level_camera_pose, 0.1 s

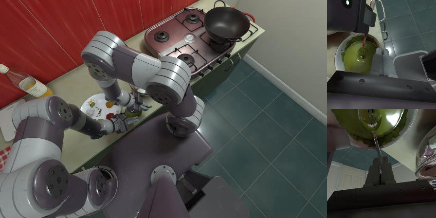R -102 715 285, 51 86 6, -12 0 99, 9. L -160 736 223, 60 68 42, 33 27 -90, 4. Camera 791, 0 93 36, 100 0 0
R475679321551586506488500599009 L460684306560568542533527410004

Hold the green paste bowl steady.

R474680321548588506488500599025 L460684306560568542533527410005
